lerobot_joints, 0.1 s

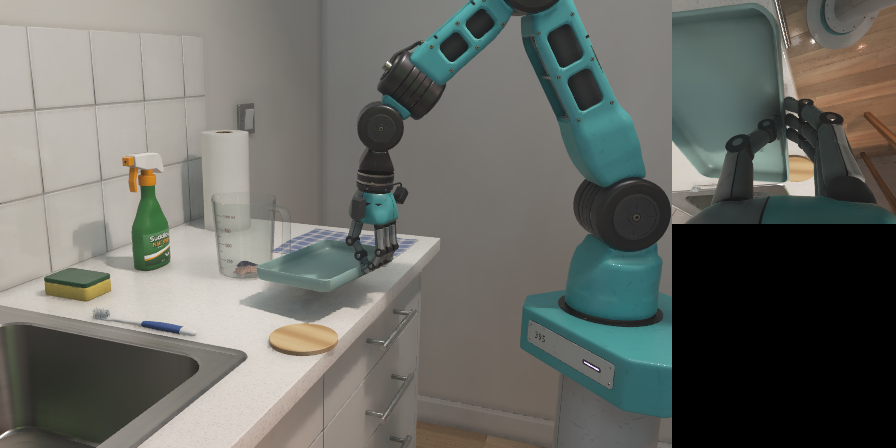R joints 22 21 121 2 34 -146, 389 -162 70, 4 -6 -100, -54 84 -7, 0, tips 0 -6 121, 19 6 122, 0 6 122, -19 6 122. Camera 848 792 395, -38 -90 -24, -92 39 0
{"j1.pos": 22.1, "j2.pos": 21.4, "j3.pos": 121.1, "j4.pos": 2.4, "j5.pos": 34.1, "j6.pos": -146.2, "grip.pos": 0, "thumb_x.pos": 0.0, "thumb_y.pos": -6.4, "thumb_z.pos": 121.0, "index_x.pos": 19.3, "index_y.pos": 5.7, "index_z.pos": 122.5, "middle_x.pos": 0.0, "middle_y.pos": 5.8, "middle_z.pos": 122.5, "ring_x.pos": -19.3, "ring_y.pos": 5.8, "ring_z.pos": 122.5}

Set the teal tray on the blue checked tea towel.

{"j1.pos": 23.9, "j2.pos": 16.8, "j3.pos": 126.3, "j4.pos": 2.7, "j5.pos": 33.1, "j6.pos": -142.6, "grip.pos": 0, "thumb_x.pos": 0.0, "thumb_y.pos": 17.2, "thumb_z.pos": 105.0, "index_x.pos": 19.3, "index_y.pos": -7.2, "index_z.pos": 116.0, "middle_x.pos": 0.0, "middle_y.pos": -6.9, "middle_z.pos": 115.9, "ring_x.pos": -19.3, "ring_y.pos": -6.9, "ring_z.pos": 116.0}
